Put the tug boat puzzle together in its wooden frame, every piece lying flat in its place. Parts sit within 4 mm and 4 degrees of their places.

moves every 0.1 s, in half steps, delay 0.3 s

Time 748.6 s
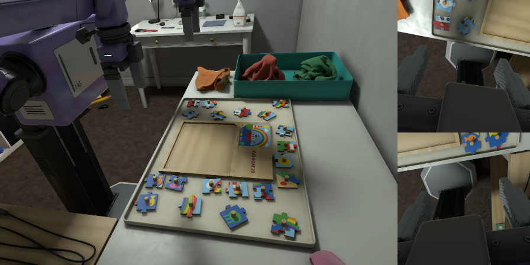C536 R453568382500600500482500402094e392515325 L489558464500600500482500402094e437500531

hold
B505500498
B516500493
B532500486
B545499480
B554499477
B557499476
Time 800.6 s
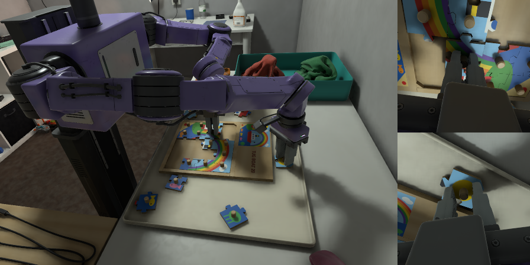C536 R550631386500600500545500411025e476553353 L500629423500600500403500526011e511572506

hold
R500482500
R498460504500498500500 L498500500500500500519
R489444515500488500500
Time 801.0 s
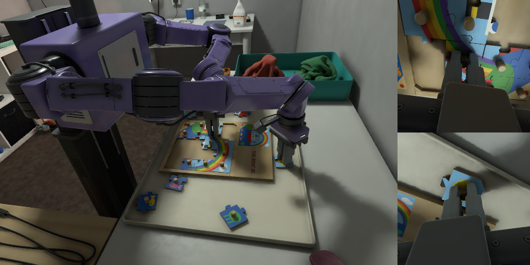C536 R550631386500600500545500411011e476554353 L500630423500600500403500526011e511573506

R476446530500472500500 L498496500
R460458553500452500500 L498480500
R449470570500436500500e493480487 L502464502
R437484585500424502500 L507458519
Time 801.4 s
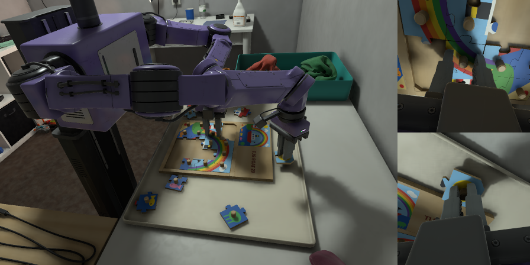C536 R549624387500600500549500413011e475548352 L499630423500600500403500526030e511573506

R433490591500418502500 L513466539
R431496595500414502500e503500508 L523478566e485486571
R428498597502412500500e505506512 L533486589e469496594
R428502599502412502500e509512519 L540490607e457492611
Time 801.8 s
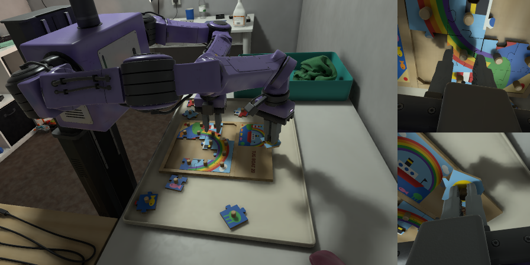C536 R539619400500600499580500440011e474545351 L500624425501600500403501526030e511568509

R429504595500414500500e510512527 L543490618e443488616
R433508589500420500500e512516531 L543488622e433482615
R440510580500428500500e512518531 L543488622e426480607
R455510561500446500500 L542490613e425478591
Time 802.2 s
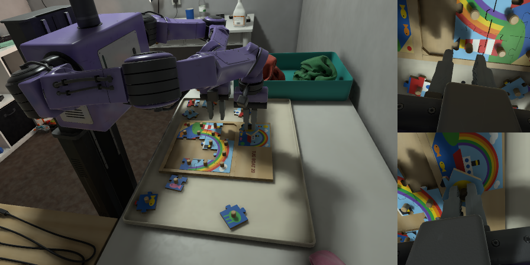C536 R527619415500600500599500485011e475545352 L505622439500600500403501526030e507567523

R471508542500464500500 L538494601e430480573
R484516521502480500500 L530496579
R493522508 L520498554
R498520500 L510498527
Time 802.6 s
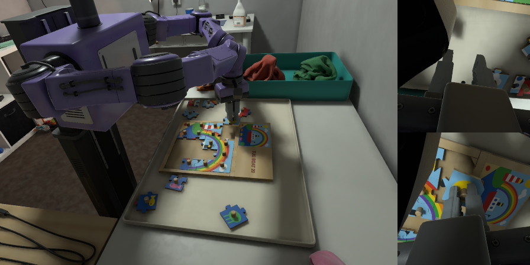C536 R515621431500600499594500533011e477549359 L513619463501600500403501526030e490563546

hold
hold
hold
R500510500500502500500
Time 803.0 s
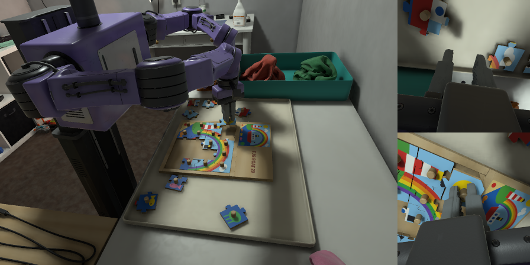C536 R514624433500600500592500539011e477551359 L517619472500600500403500525030e485561550

R500522498
R500526498
R500522500500502500500 L500500500
R500518500
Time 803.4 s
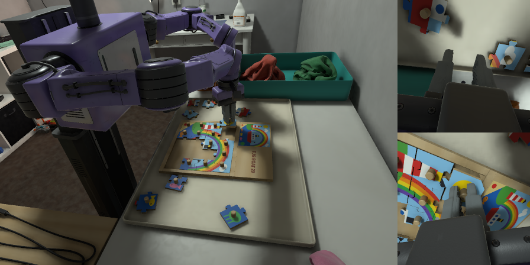C536 R514626433500600500592500538011e478552360 L517619472500600500403500526030e485561550

R500514500
R500510500
R500508500
hold
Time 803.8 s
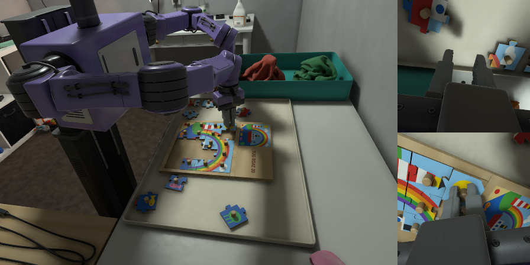C536 R514629433500600500593500538011e478553360 L517619472501600500403500526030e485561550

hold
R500502500500500500519 L500494498
R500498500 L502488498
R500480500e498498494 L502480496
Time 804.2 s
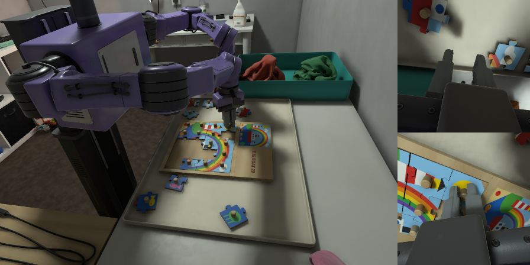C536 R514630433500600500593500538011e478553360 L517619472501600500403500526030e485561550

R498462496 L502474496
R492458475500496500500 L502470496
R486466451500492500500 L504470496
R478476414500486500500e474484420 L502472494
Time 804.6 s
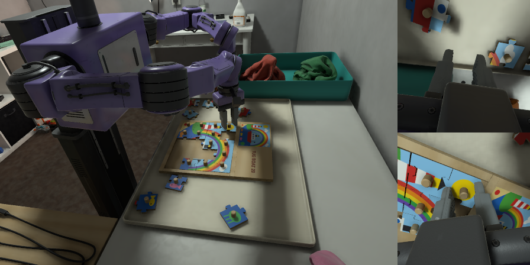C536 R514627433500600500593500538030e478553359 L517616472500600500403500526030e485560550

R471482385500482502500e460490397 L504472494
R464488363500478502500e441496377 L502476494
R459488350500476502500e425496374 L504478494
R458492346498474500500e411502377 L502484494
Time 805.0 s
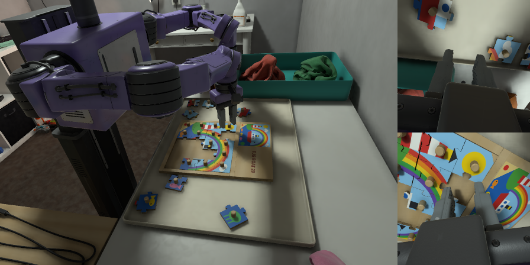C536 R511622419501600500589500545030e473549346 L518611471500600500403500526030e486559549

R458494344498474500500e399508384 L504488496
R458498344498474502500e390512395 L502494496500498502500
R456500342500476502500e381514409
R456500342498476502500e376516422 L500500498
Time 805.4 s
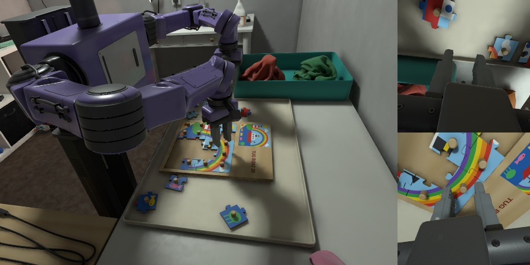C536 R505620395501600500583499556030e463549328 L518608470501600500403500526030e487559548

R458498344498476502500e371516434
R461496355498476502500
R464498369500478502500
R472498400500482502500
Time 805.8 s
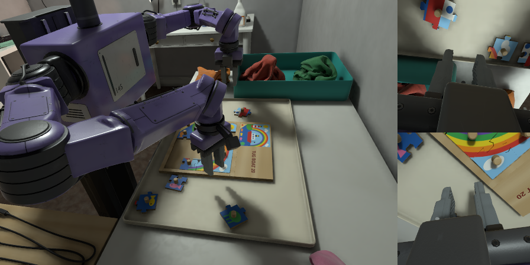C536 R498620367501600500573499568030e441551310 L519607470500600500403500525030e488558548

R481500432498488500500
R491500465
hold
hold
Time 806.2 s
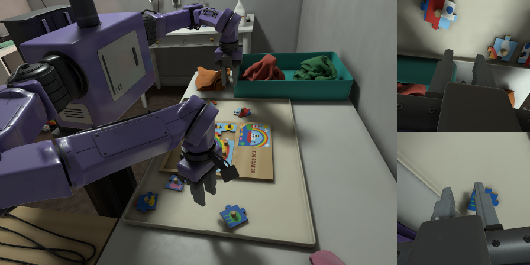C536 R492619345500600501563499577030e421553302 L519607470500600500403500525030e488558548

hold
B499500500
B491500500
B478500500
R494498502500500500500 B463500501
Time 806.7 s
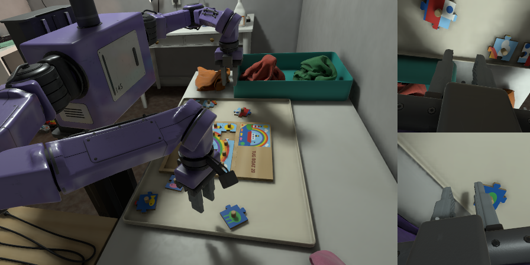C536 R491619342501600500562500578030e418553302 L519607470500600500403500525030e488558548

B451500503
R494496502 B443500504
B441499503
B445499502
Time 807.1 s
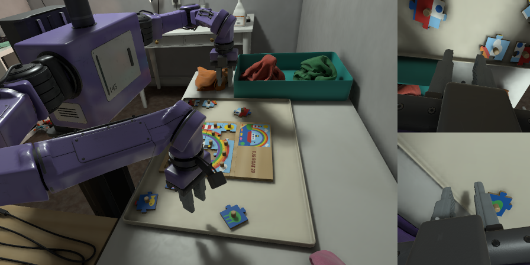C536 R481620344500600500563500578030e404553306 L509607472499600500403499525030e475558551

B454500500
B467500499
B482500500
hold
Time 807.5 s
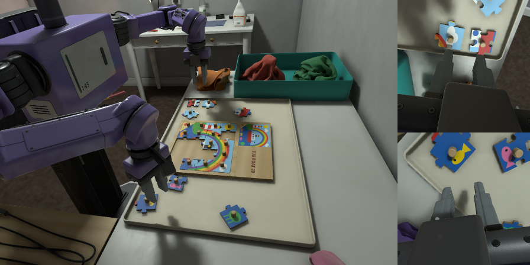C536 R458619352500600499562500578030e383553313 L485607481500600500403500524030e453558559

hold
hold
hold
hold
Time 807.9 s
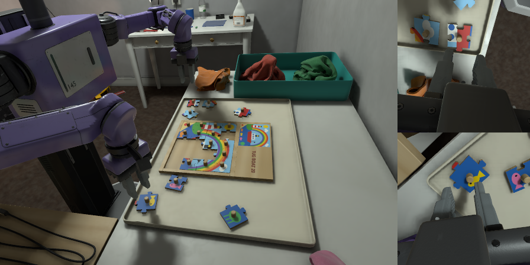C536 R451619354501600499562500578030e379553314 L478607483500600500403500524030e448558560

hold
hold
hold
hold
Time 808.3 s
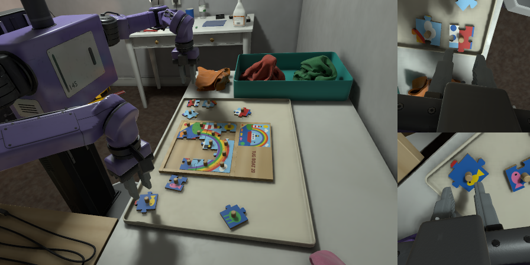C536 R452619354500600500562500578030e379553314 L479607482500600500403500525030e448558560

hold
L502500502
L504500504
L505500508
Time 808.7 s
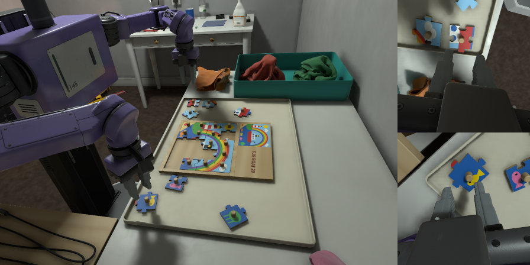C536 R452619354500600500562500578030e379553314 L479607482500600500403500525030e449558560

L505502508
L505512508
L506528506
L504558504
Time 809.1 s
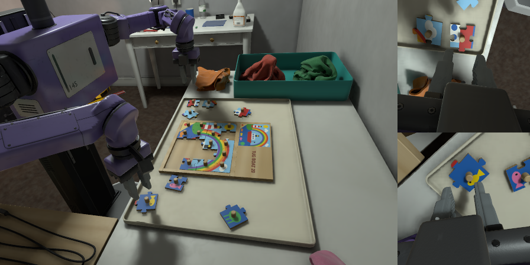C536 R452619354500600500562500578030e379553314 L480607483500600500403500525030e448558560

L502582502
L500586500
L500574500
L500554500
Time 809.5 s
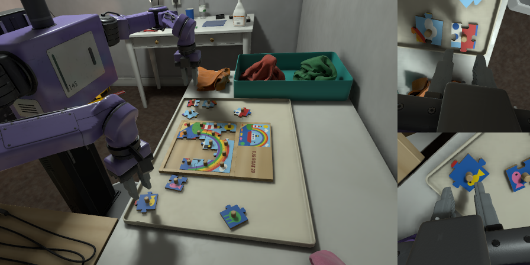C536 R452619354500600500562500578030e379553314 L481614484499600500403499525030e447560561

L498542500
L500530500
L500524500500500498495
L500514500
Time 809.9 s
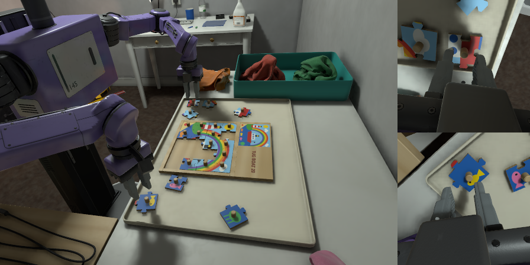C536 R452619354500600500562500578030e379553314 L481627484499600500403499525030e447563560

L500506500500500500478
L500502500
L500502500
hold
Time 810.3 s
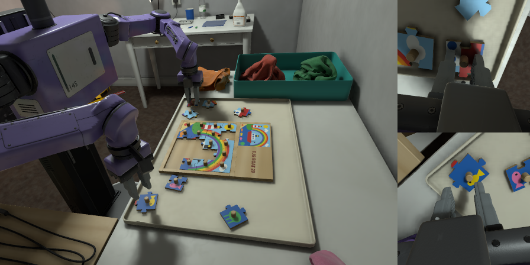C536 R452619354500600500562500578030e379553314 L481631484500600500403500525025e448564560

hold
R500502502 L500480500e496500506
R502504502 L500458498e498498502
R502506504 L500442480e513496489
R502510504 L501446454e534494473
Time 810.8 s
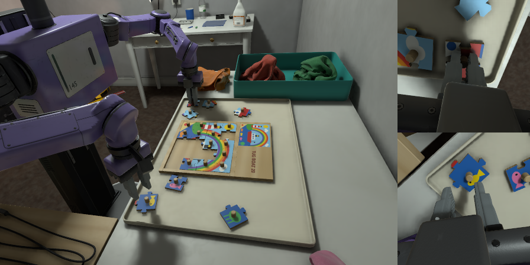C536 R452619354500600500562500578030e379553314 L481631484500600500403500525011e448564560

R502518506 L504458420500502500500e558500446
R504522504 L506470394e574508419
R504522506 L506482374500502500500e582510394
R502520504 L506488362500502498500e577512384
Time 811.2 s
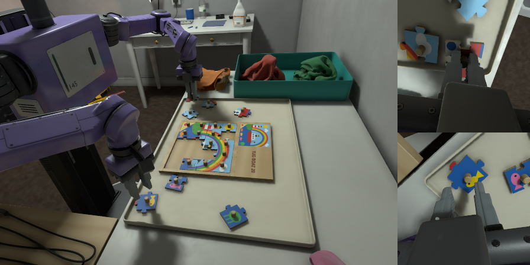C536 R452620355500600499562500578030e379554314 L481623481500600500403500525011e450563558

R502516504 L507494356498504498500e568510373
R500512502 L505500356e556506364
L505504356498504500500e543508363
L507506358e531504362
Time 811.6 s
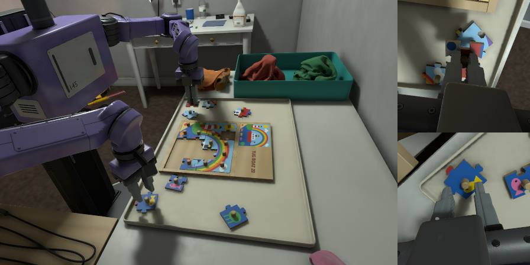C536 R452624356500600499562500578030e381555314 L482618459500600501403499526011e464564541

R500500500 L506510366e516510369
L505512380498502498500e505510384
L505510408e499506412
L503512438e495510439
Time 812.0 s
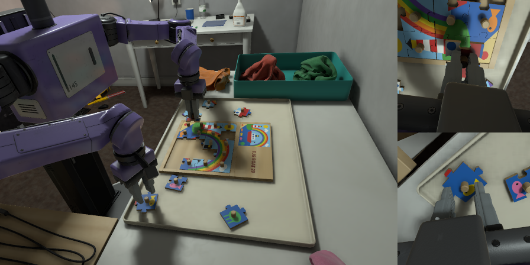C536 R452626356500600499562500578030e381555314 L484619430499600501404499528011e474566510

L504518468
L503524488
hold
L500510500
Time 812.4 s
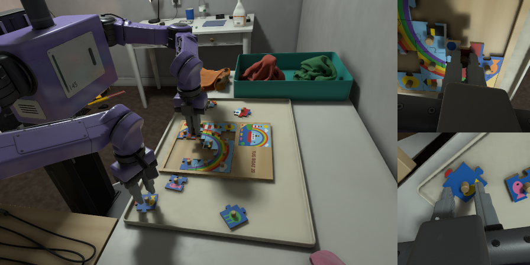C536 R452626356500600500562500578030e381555314 L485621415500600501404500529011e474567498

hold
hold
hold
R502512500 L500510502
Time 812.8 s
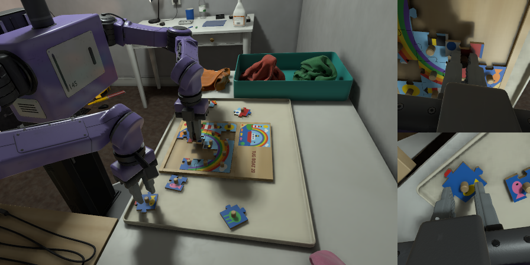C536 R453626356500600500562500578030e381555314 L485624413500600500404500529011e474569496

R502524500 L498522502
R502528500 L498526500
R500524502500502500495 L498522500
R500514502 L500516500
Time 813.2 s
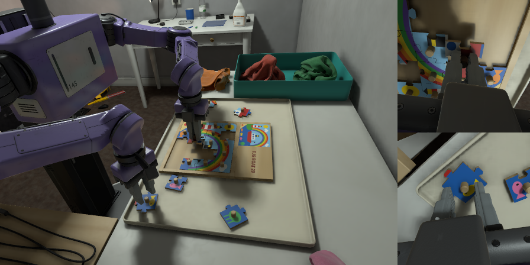C536 R453628356500600500562500578030e382555315 L485626413500600500404500529011e473569496

R500508500500500500482 L500514500
R500504500 L500510500
R500504500 L500508500
hold
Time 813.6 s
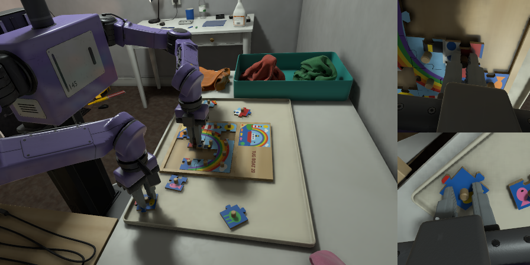C536 R453631356500600500563500578012e382556315 L485629413500600500404500529011e473571496

hold
hold
R500480500 L500500500500500500519
R500460502500504500500 L500496500
R505446512500520500500 L500480500e502496502
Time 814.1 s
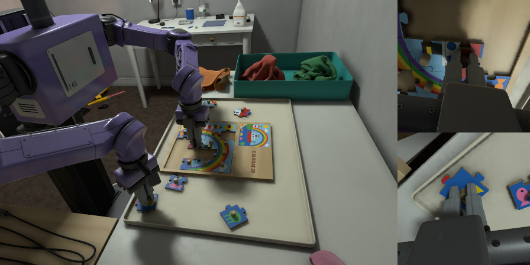C536 R453631356500600500562500578011e383556315 L485630413500600500404500529011e473571496

R506452527500540500500 L500462504500502500500e504488504
R515462543500566500500 L503460514500506500500
R520472556500588500500e545482511 L508466527500514500500
R525482566500608500500 L510480547500522500500
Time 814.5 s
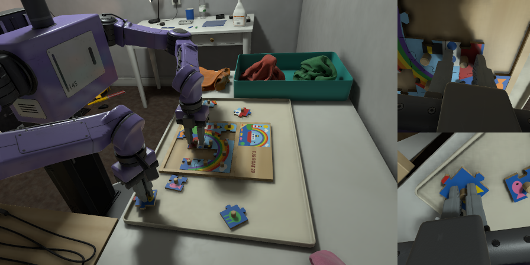C536 R453624357500600500568500573011e383554315 L485628413500600500404500529030e473571496

R524488574502618500500 L513488563500530500500e501504560
R526492578502622500500 L514494577500534500500e498510574
R526494578500624500500 L516494583500538502500e494512580
R526496576500626500500 L517492588502540500500e490506581
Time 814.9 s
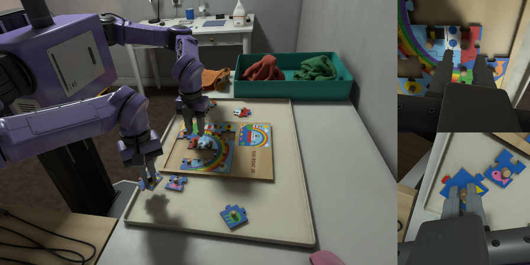C536 R456620366500600499594500534011e390551317 L486623417500600500407500536030e474568501

R526498576500626500500 L515494587502540500500
R526498576502626500500 L515496587502540500500
R526500576500624500500e564462555 L518498586500540500500
R526502578500624500500e560464559 L517500588500540500500
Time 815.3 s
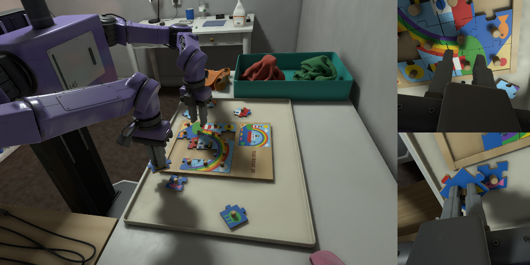C536 R461619382500600499586500449011e405544325 L489621434500600500420500560030e472570518

R526504578500624500500e557464565 L517502588500540500500
R526504576500626498500e553462570 L517502588502540500500
R526506574500624498500e549464572 L518504586502540500500
R523506570500616498500e543468571 L518506586502540500500
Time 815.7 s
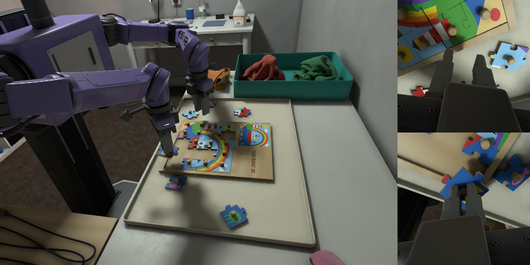C536 R466619396499600500524500403011e417537337 L492621450501600499438501578030e467571533

R521506564502604498500e535472569 L516508585500540500500
R516506549502580500500e524480554 L514512581500538500500
R512506533502554500500e517488539 L513514571500534500500
R507514517500528500500e512500521 L510518553502524500500
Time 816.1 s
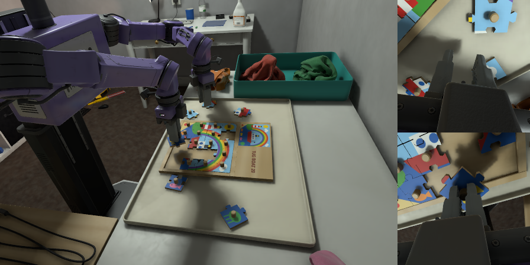C536 R470620408500600499457499410011e424532347 L494622464501600500456500590030e462571542

R502522504e509508509 L507518537502516500500
R500520500 L505512518500508500500
L501506508500504500500
hold
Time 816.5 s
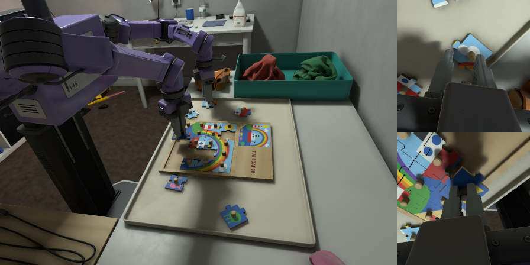C536 R473622416500600500425500434011e428530356 L497625479500600500478500598030e455570552

hold
hold
R498512498500502500500 L500512500
R498522498 L502522502
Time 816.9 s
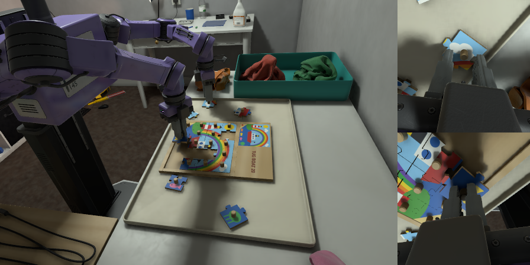C536 R473624416500600500425500434011e428530356 L497626480500600500481500598030e454570553

R498526500 L502528502
R500520500 L500524502500500502496
R500516500 L500516500
R500514500 L498508500500500500480
R500510500
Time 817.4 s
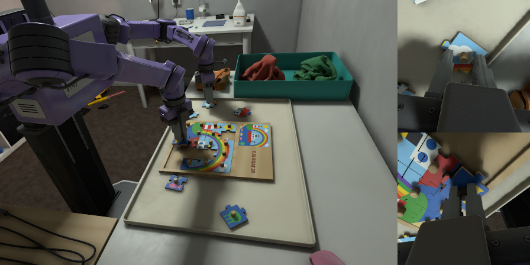C536 R472627415500600500424500435011e429531356 L497629481500600500481500598030e454571553

R500508500 L498504500
L500504500
hold
hold
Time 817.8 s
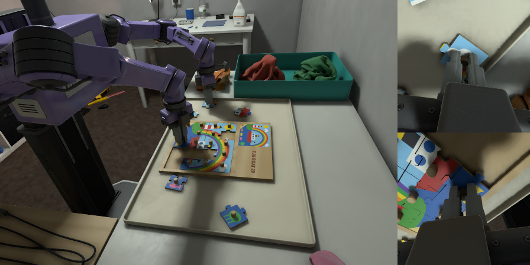C536 R472630415500600500424500435011e430533357 L497631481500600500481500598011e454572552

R500500500500500500519 L500480500e500500500
R500496500 L500458498500498500500
R500480500e494494494 L503448488500482500500
R500462498e489486489 L506452474500462500500
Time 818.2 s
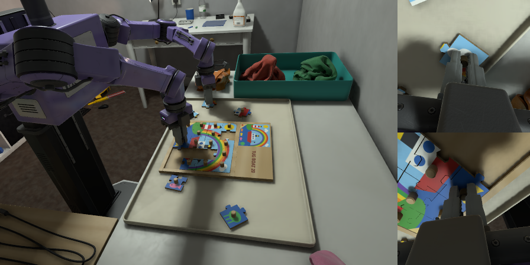C536 R472630415500600500424500435011e430533357 L497631481500600500481500598011e454572552

R499462492500492500500 L509464457500436500500
R499472482500484500500 L514470443500414500500
R498484468500472500500 L515480431500396500500e542492445
R499490458500462500500 L518488425500386500500e543492437
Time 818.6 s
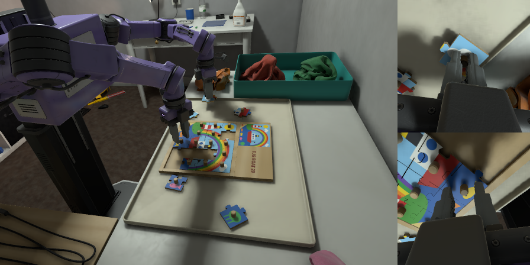C536 R472626415500600500424500435030e429532356 L498623478500600500466500594011e455570551

R498494450500452500500 L516494421500382500500e541492433
R496494444500448500500 L518494421500380500500e539484431
R496496442500448500500 L518496421500380500500e535484430
R496496442500448500500 L518496421500380498500e532484428
